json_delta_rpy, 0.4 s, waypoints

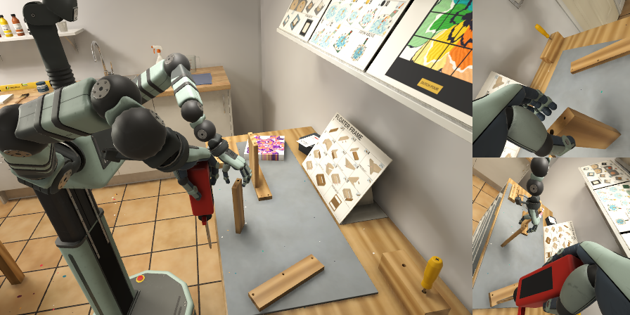R 514 -351 474, 5 6 -100, 35 94 7, 31, tips -8 17 100, 19 56 104, 5 65 105, -14 61 101. L 542 -8 229, -1 0 -100, -98 21 1, 44, tips 13 -11 105, 17 -67 105, 3 -68 105, -10 -68 102. Base. Camera 662 -794 816, -12 84 -53, 99 10 -7

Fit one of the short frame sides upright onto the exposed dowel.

{"right": {"position": {"x": 0.4, "y": 0.7, "z": 0.9}, "rotation": {"roll": -0.1, "pitch": -0.2, "yaw": 0.1}, "grip": 0.19, "thumb": {"thumb_x": 22.6, "thumb_y": 48.0, "thumb_z": -22.8}, "index": {"index_x": -2.2, "index_y": -24.6, "index_z": -11.3}, "middle": {"middle_x": -0.6, "middle_y": -21.6, "middle_z": -8.5}, "ring": {"ring_x": 2.3, "ring_y": -7.0, "ring_z": -2.4}}, "left": {"position": {"x": 2.4, "y": -0.3, "z": -38.5}, "grip": 0.50, "thumb": {"thumb_x": 0.0, "thumb_y": -3.0, "thumb_z": 0.0}, "index": {"index_x": 0.0, "index_y": 3.5, "index_z": 0.0}, "middle": {"middle_x": 0.0, "middle_y": 3.5, "middle_z": 0.0}, "ring": {"ring_x": 0.0, "ring_y": 3.5, "ring_z": 0.0}}, "base": {"forward": 0.1, "left": 0.1, "turn_left": 0.0}}
